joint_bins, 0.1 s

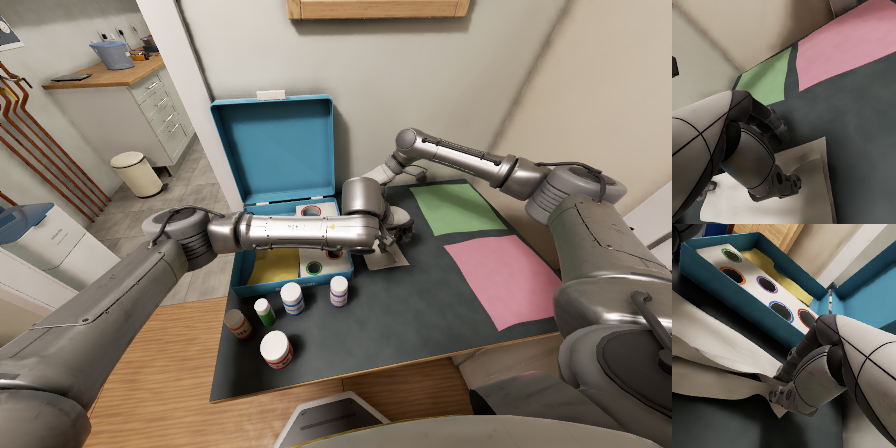R joints 59 59 -55 92 111 -65 -53, 654 -232 47, 0 5 -100, 3 100 5, 1, tips 16 32 135, 21 49 133, 6 50 135, -12 51 132. L joints 72 12 -76 106 47 -62 42, 484 -251 58, 1 -4 -100, -35 93 -4, 45, tips 14 -20 134, 25 -81 135, 7 -81 135, -12 -82 131. Torso joints 693. Base. Head -12 46. Camera 135 -19 543, 68 -14 -72, -20 -98 0

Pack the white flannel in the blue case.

128 128 128 128 128 128 128 0 128 128 128 128 128 128 128 128 128 128 128 128 127 125 128 129 121 120 140 111 128 128 128 128 128 128 128 128 128 128 128 128 128 128 128 128 128 128
